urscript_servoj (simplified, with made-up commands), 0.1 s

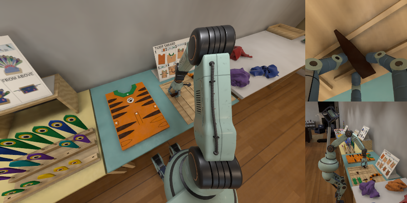R joints 28 37 99 8 35 -150, 431 -244 23, 1 0 -100, -44 90 0, 38, tips 0 -25 146, 24 14 146, -24 14 146. Torso joints 216. Base. Head -28 55. Camera 39 176 692, 50 -27 -82, -47 -88 0
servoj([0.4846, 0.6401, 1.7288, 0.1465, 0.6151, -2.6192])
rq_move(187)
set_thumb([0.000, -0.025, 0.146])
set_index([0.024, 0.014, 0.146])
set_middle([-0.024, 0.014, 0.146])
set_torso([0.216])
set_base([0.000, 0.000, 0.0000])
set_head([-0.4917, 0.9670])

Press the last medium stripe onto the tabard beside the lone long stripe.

servoj([0.4852, 0.6277, 1.7306, 0.1437, 0.6253, -2.6163])
rq_move(215)
set_thumb([0.000, -0.023, 0.146])
set_index([0.020, 0.011, 0.145])
set_middle([-0.019, 0.011, 0.145])
